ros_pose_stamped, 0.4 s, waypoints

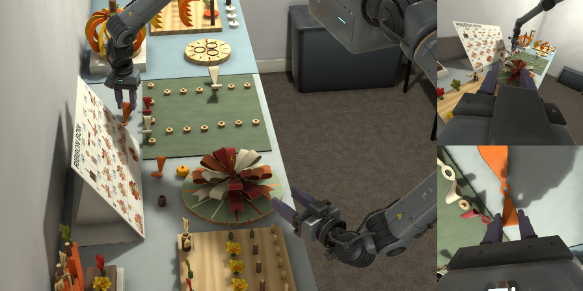R 518 -510 36, 0 0 -100, 87 -49 0, 34. L 317 284 221, 33 -95 -1, -95 -33 -1, 49. Base. Camera 838 1339 1255, -26 -76 -60, -94 34 -2
right_pose: {position: {x: 0.5176, y: -0.5098, z: 0.0365}, orientation: {x: -0.864, y: -0.503, z: 0.002, w: 0.001}}
right_gripper: {position: 0.0341}
left_pose: {position: {x: 0.3168, y: 0.2836, z: 0.2212}, orientation: {x: 0.576, y: -0.414, z: 0.576, w: 0.407}}
left_gripper: {position: 0.0490}
base: {forward: 0.0000, left: 0.0000, turn_left: 0.000}

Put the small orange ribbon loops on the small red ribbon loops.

right_pose: {position: {x: 0.5005, y: -0.4746, z: 0.1093}, orientation: {x: -0.883, y: -0.470, z: 0.001, w: 0.000}}
right_gripper: {position: 0.0301}
left_pose: {position: {x: 0.3168, y: 0.2836, z: 0.2212}, orientation: {x: 0.575, y: -0.414, z: 0.575, w: 0.408}}
